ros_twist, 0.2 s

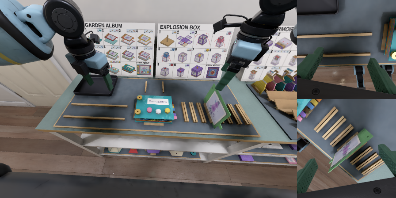R 519 -241 214, 0 0 -100, 87 -50 0, 110. L 506 207 168, 0 0 -100, -26 -96 0, 80. Base. Head 3 51. Camera 224 4 438, 63 3 -78, 5 -100 0

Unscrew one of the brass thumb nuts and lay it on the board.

right_twist: {linear: {x: 0.000, y: 0.000, z: 0.000}, angular: {x: 0.00, y: 0.00, z: 0.00}}
right_gripper: {position: 0.110}
left_twist: {linear: {x: -0.025, y: -0.078, z: -0.002}, angular: {x: 0.00, y: 0.00, z: -2.07}}
left_gripper: {position: 0.047}
cmd_vel: {linear: {x: 0.000, y: 0.000}, angular: {z: 0.00}}
head: {pan: 0.00, tilt: 0.00}
